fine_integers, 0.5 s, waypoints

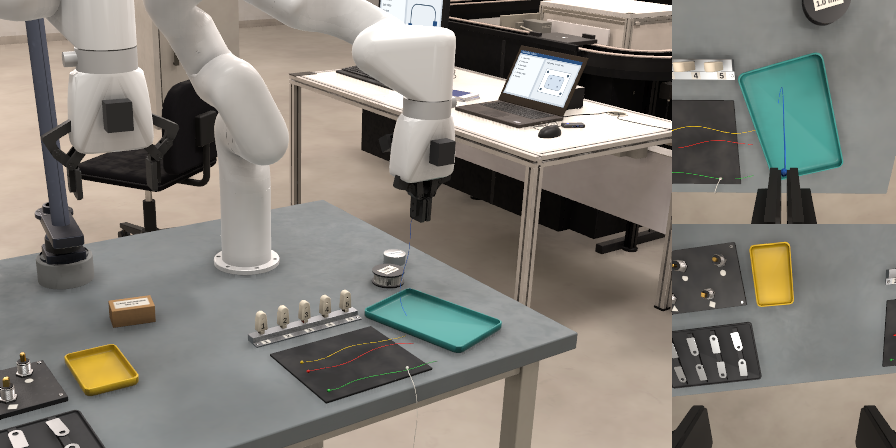R 463 7 317, 0 0 -100, 0 100 0, 89. L 407 504 204, -1 -1 -100, -13 99 -1, 3. Camera 1607 -226 678, -85 41 -34, 43 90 2
46272,712,31715,5,31409,4,8900,40711,50415,20397,2002,-31259,108,332

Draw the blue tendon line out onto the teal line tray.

46275,709,31714,6,31416,-2,8900,43699,54627,12047,1995,-31325,2,30
